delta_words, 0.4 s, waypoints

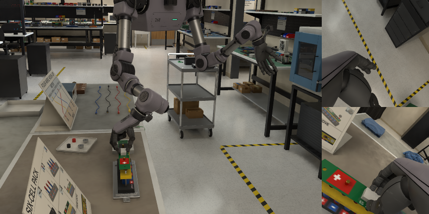R -137 544 1236, 0 100 0, -99 0 -13, 17, tips 15 30 124, 22 62 125, 5 62 125, -12 42 56, -28 39 51. L 590 283 1730, 53 58 -61, -13 -66 -74, 96, tips 15 12 123, 26 -105 124, 5 -106 125, -16 -106 122, -40 -102 103. Base. Camera 672, 1 29 96, 100 -2 0

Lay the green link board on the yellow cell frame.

R right 7 down 6 close 15t502519493i499488496m500490496r500499500l500500501 L right 0 tipaway 0t500500500 B500500500
